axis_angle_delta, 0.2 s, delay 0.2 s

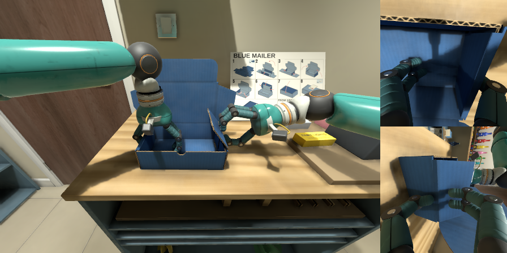R 491 -84 81, 3 94 -34, -5 34 94, 25, tips 0 -26 129, 12 16 129, -12 16 129. L 496 90 18, 3 -1 -100, 0 100 -1, 77, tips 0 49 145, 12 -50 146, -12 -41 146. Base. Head 0 31. Camera 197 0 276, 85 0 -52, 0 -100 0

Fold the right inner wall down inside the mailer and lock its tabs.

right position: 0.1 0.0 -0.8; rotation: -1.00 -0.01 -0.06 7.4; gripper: 2.3; thumb: 0.0 0.6 0.1; index: 0.0 0.5 0.2; middle: 0.0 0.4 0.2
left position: -0.1 -0.1 -0.6; rotation: 1.00 0.00 -0.01 0.9; gripper: 6.2; thumb: 0.0 -0.7 0.0; index: 0.0 0.5 0.1; middle: 0.0 -0.1 0.0
base: 0.0 0.0 0.0
head: 0.1 0.0
